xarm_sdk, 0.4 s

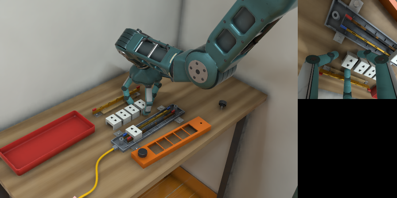R 481 -41 23, 0 5 -100, -4 100 5, 58, tips 0 -35 152, 33 19 152, -33 19 153. Base. Camera -174 577 733, 57 -56 -61, -67 -74 5
arm.set_servo_cartesian([481.0, -40.6, 23.4, 177.4, -0.1, -177.5])
arm.set_gripper_position(331)
arm.move_thumb(0.0, -35.2, 152.4)
arm.move_index(33.3, 19.2, 152.5)
arm.move_middle(-32.5, 18.8, 152.8)
base.move(0.0, 0.0, 0.0)

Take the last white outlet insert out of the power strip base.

arm.set_servo_cartesian([481.1, -40.5, 37.4, 177.4, -0.1, -177.5])
arm.move_thumb(0.0, -37.1, 152.8)
arm.move_index(31.6, 18.4, 152.4)
arm.move_middle(-32.2, 18.4, 152.9)
base.move(0.1, 0.0, 0.0)
